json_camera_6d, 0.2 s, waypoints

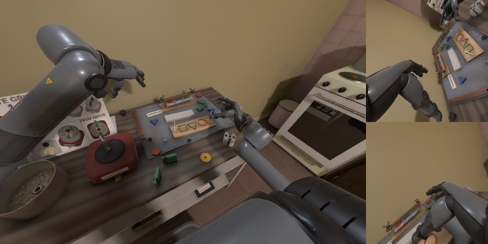R 164 -67 601, -81 -18 56, 50 -72 49, 71, tips 17 -13 122, 29 105 124, 6 44 75, -13 40 67. L -208 -128 474, -30 31 90, -73 53 -43, 96, tips 17 13 122, 29 -106 123, 6 -107 125, -18 -107 121. Base. Camera 508, 0 -71 -70
{"right": {"position": [0.164, -0.067, 0.601], "rotation": [-0.319, -0.673, -0.668, 0.496, -0.719, 0.487], "gripper": 0.071, "thumb": [0.017, -0.013, 0.122], "index": [0.029, 0.105, 0.124], "middle": [0.006, 0.044, 0.075], "ring": [-0.013, 0.040, 0.067]}, "left": {"position": [-0.208, -0.128, 0.474], "rotation": [0.610, 0.789, -0.072, -0.734, 0.528, -0.427], "gripper": 0.096, "thumb": [0.017, 0.013, 0.122], "index": [0.029, -0.106, 0.123], "middle": [0.006, -0.107, 0.125], "ring": [-0.018, -0.107, 0.121]}, "base": [0.000, 0.000, 0.000]}

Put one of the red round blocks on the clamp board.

{"right": {"position": [0.121, -0.074, 0.602], "rotation": [-0.429, -0.589, -0.685, 0.381, -0.806, 0.454], "gripper": 0.071, "thumb": [0.017, -0.013, 0.122], "index": [0.029, 0.105, 0.123], "middle": [0.006, 0.044, 0.075], "ring": [-0.013, 0.040, 0.068]}, "left": {"position": [-0.209, -0.127, 0.475], "rotation": [0.610, 0.789, -0.073, -0.734, 0.528, -0.427], "gripper": 0.096, "thumb": [0.017, 0.013, 0.122], "index": [0.029, -0.106, 0.124], "middle": [0.006, -0.107, 0.125], "ring": [-0.018, -0.107, 0.121]}, "base": [0.000, 0.000, 0.000]}
